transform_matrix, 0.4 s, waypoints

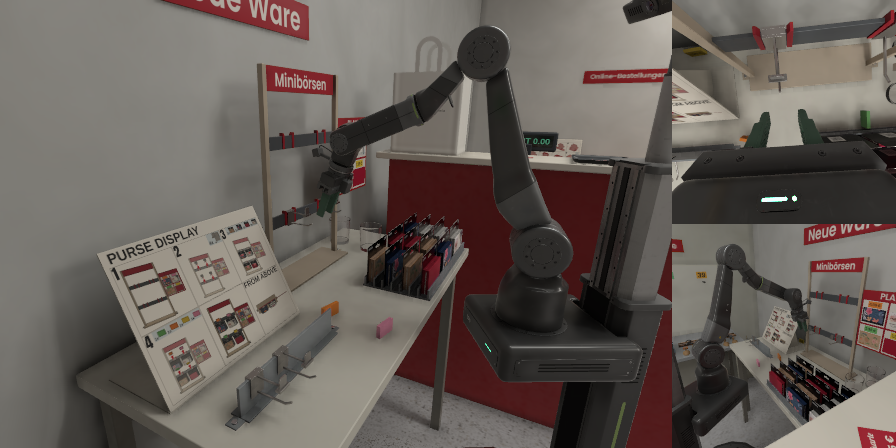R 544 -276 240, 30 -17 -94, -50 -86 0, 40. Base. Camera 534 813 524, -2 -96 -29, -100 2 1
matrix: 0.810 -0.503 0.303 0.544 -0.472 -0.864 -0.175 -0.276 0.349 -0.001 -0.937 0.240; gripper: 0.040
base: 0.000 0.000 0.000

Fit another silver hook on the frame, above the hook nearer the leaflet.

matrix: 0.798 -0.505 0.330 0.557 -0.466 -0.863 -0.194 -0.135 0.383 0.001 -0.924 0.194
